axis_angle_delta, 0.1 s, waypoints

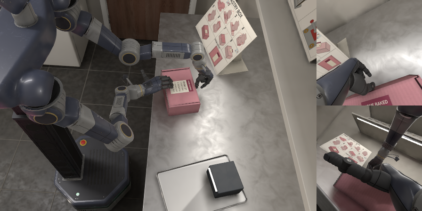R 484 158 63, 68 27 -68, 66 18 73, 54, tips 123 11 37, 21 81 125, 7 81 123, -12 81 121, -27 83 109. L 664 149 58, -30 -15 -94, -91 -24 33, 9, tips 15 -30 125, 15 -63 126, 7 -44 74, -10 -40 66, -21 -39 59. Base. Camera 373 -672 1130, 5 55 -83, 100 -6 2

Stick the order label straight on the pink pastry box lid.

right position: 3.7 0.2 -0.7; rotation: -0.26 0.38 -0.89 1.7; gripper: 5.2; thumb: 0.0 0.0 0.0; index: -0.1 -0.1 0.1; middle: -0.2 -0.3 0.2; ring: 0.0 0.0 0.0; little: 0.0 0.0 0.0
left position: 0.2 0.0 -0.1; rotation: -0.26 0.97 0.02 0.5; gripper: 0.9; thumb: 0.1 0.0 0.0; index: 0.0 0.0 0.0; middle: 0.0 0.0 -0.1; ring: 0.0 0.0 0.0; little: 0.0 -0.1 -0.1
base: 0.0 0.0 0.0
